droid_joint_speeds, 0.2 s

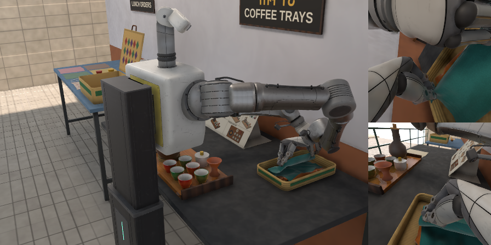R joints 80 46 -121 79 -11 47 98, 537 -117 78, -46 5 -89, 12 99 0, 0, tips 18 45 135, 26 52 135, 6 51 136, -11 51 132. L joints 59 7 -42 44 -108 51 101, 724 -137 78, 40 -5 -91, 12 99 0, 0, tips 17 -44 135, 25 -54 136, 7 -52 136, -11 -51 131. Torso joints 783. Base. Camera -575 -1086 828, 50 79 -36, 83 -55 -4

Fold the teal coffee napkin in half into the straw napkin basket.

[-0.05, 0.03, 0.00, -0.03, -0.01, 0.02, -0.06, 1.00, 0.000, 0.000, 0.000, 0.000, 0.000, 0.000, 0.000, 0.000, 0.000, 0.000, 0.000, 0.000, 0.01, -0.08, -0.01, -0.11, 0.00, -0.06, -0.04, 1.00, 0.000, 0.000, 0.000, 0.000, 0.000, 0.000, 0.000, 0.000, 0.000, 0.000, 0.000, 0.000, 0.000, 0.000, 0.000, 0.00]
